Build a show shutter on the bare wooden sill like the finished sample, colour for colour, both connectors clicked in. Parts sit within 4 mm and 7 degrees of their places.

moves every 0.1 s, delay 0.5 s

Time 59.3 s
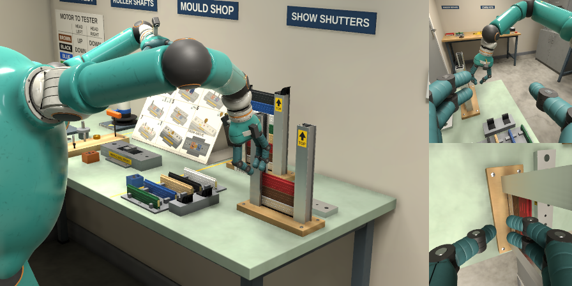C517 R518630612522595520576470557013t500486645i512515646m488515647e486550532 L466570673539520410408506462070t500544646i512457647m488457647e379590705

R464516539497499504500e519517549
R467515540497497503500e516520551
R468514541497496502500e511522554
R469517541495496503500e507523558 L500503500500500500500
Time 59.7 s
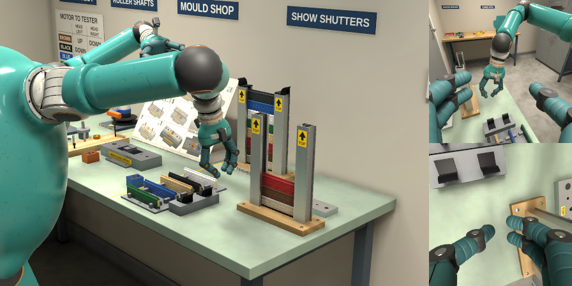C517 R499636624516597518580476555014t500485645i512515646m488515647e494557543 L466570673539520410408506462070t500544646i512457647m488457647e379590705

R471514543495495502500
R472516542494493502500
R479517534495493501500
R489519520497496501500 L500499500
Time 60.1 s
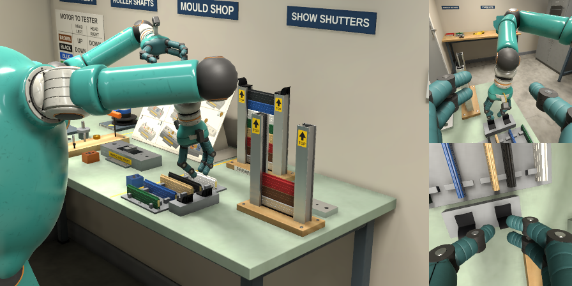C517 R484643641511598514579483558014t500485645i512515646m488515647e501566565 L466571673539520410408506462070t500544646i512457647m488457647e379590705

R496519508499498501500
R499516501
R500510500
hold
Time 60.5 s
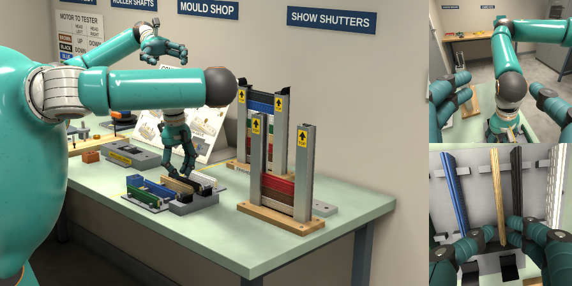C517 R472650658508600506574490566014t500485645i512515646m488515647e499574589 L466571673539520410408506462070t500544646i512457647m488457647e379590705

R500501500
hold
Rm500501499
Rt500505500i500496501m500494500
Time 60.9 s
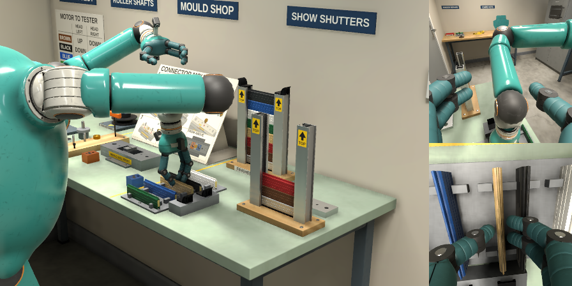C517 R471657660507600505573492568013t500485645i512515646m488515647e499578592 L466571673539520410408506462070t500544646i512457647m488457647e379590705

R500501500m500495500
Rt500505500i500495500m500495500
Rt500500499i500494500m500499500
R500494500t500504498i500497498m500496498
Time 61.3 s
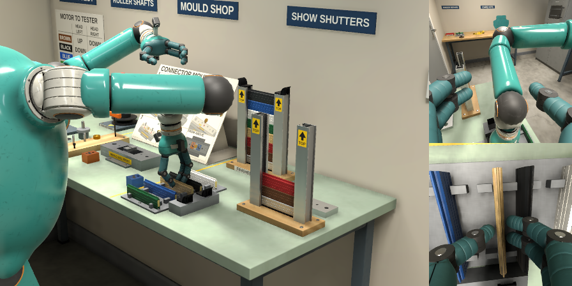C517 R471657660507600505573491568013t500485645i512515646m488515647e499578592 L466571673539520410408506462070t500544646i512457647m488457647e379590705

R500482500t500510496i500493497m500491497
R502467500502499498500t500516493i500490495m500488495e502479494
R505455500506499497500t500517492i500488495m500487495e503473487
R509450499509499496500e504472479
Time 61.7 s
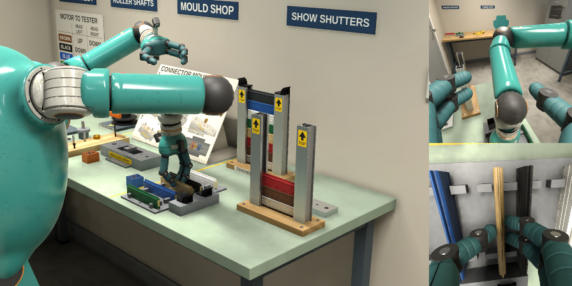C517 R471657660507600505573491568007t500488646i512512647m488512647e499579592 L466571673539520410408506462070t500544646i512457647m488457647e379590705

R514449499510499495500e503474475
R520449498510499494500e501475472
R523450497510499494500e499476471
R526453496508499495500e498479471
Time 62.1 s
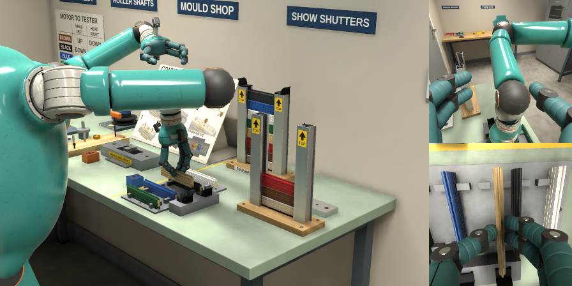C517 R472644661509599510572487568004t500489645i512511647m488510647e499571589 L466570673539520410408507462070t500544646i512457647m488457647e379590705

R529454494506500496500e497481471
R532455492505500496500
R533459489503500497500
R535461485501501497500
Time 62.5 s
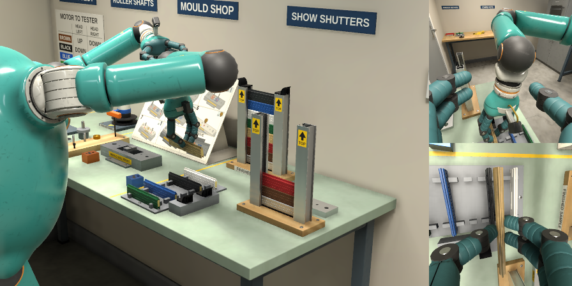C517 R480622660517595525569470566004t500489645i512511647m488510647e500560577 L466570673539520410408507462070t500544646i512457647m488457647e379590705

R538464482
R539468479499501499500
R540472476498501499500
R541477471497501499500
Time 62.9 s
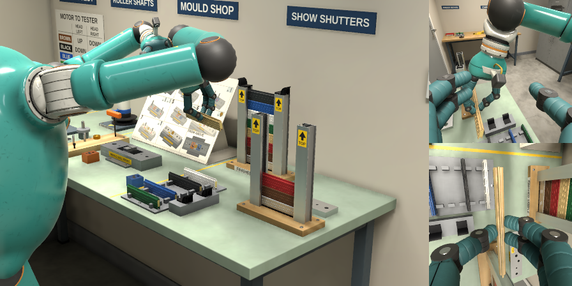C517 R492605658521592532567462564004t500489645i512511647m488510647e499554568 L466571673539520410408506462070t500544646i512457647m488457647e379590705

R541484467496501499500
R540490464496501499500
R537496461497501500500
R535503459497501500500
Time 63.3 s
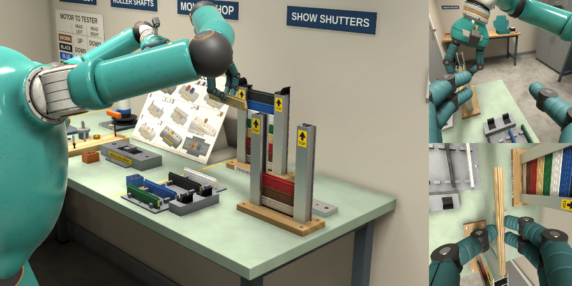C517 R511588648524592531567461563004t500489645i512511647m488510647e496549556 L466571673539520410408506462070t500544646i512457647m488457647e379590705

R532511459497501500500
R525515464497501500500
R517516473
R509512485
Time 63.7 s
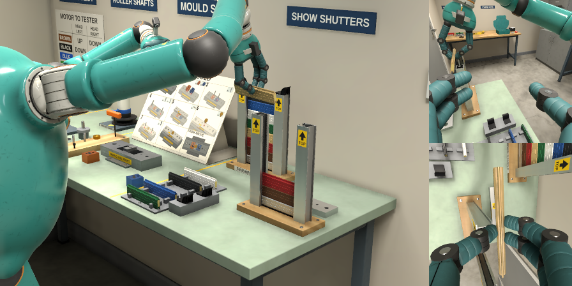C517 R528583633524593526568464564004t500489645i512511647m488510647e494548548 L466571673539520410408506462070t500544646i512457647m488457647e379590705

R503505494
hold
hold
R500503500499500499500
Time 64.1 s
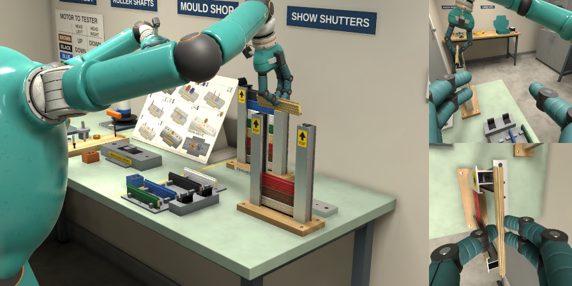C517 R539589617524594523569467565004t500489645i512511647m488510647e490549539 L466571673539520410408506462070t500544646i512457647m488457647e379590705

R499505500498499499500
R499505500
R499503500
R498503499499500501500
